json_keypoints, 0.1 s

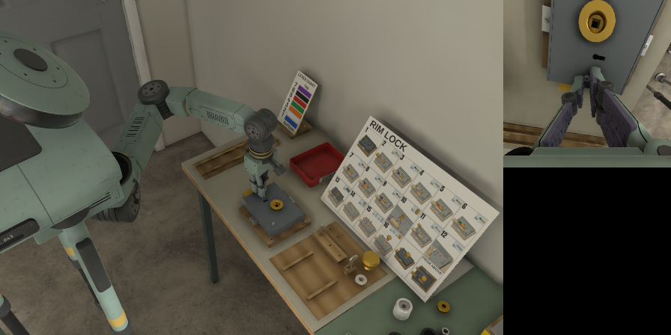R 619 -106 65, 0 0 -100, -99 -12 0, 8. Base. Camera 21 -814 1106, 43 55 -72, 77 -63 -1
{"arm": {"points": [619.7, -105.7, 185.4, 632.9, -104.2, 65.3, 605.6, -107.4, 65.4]}, "base": [0.0, 0.0, 0.000]}

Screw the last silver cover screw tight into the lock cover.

{"arm": {"points": [623.2, -105.6, 185.4, 634.7, -112.0, 65.4, 611.5, -102.0, 65.3]}, "base": [0.1, 0.0, 0.000]}
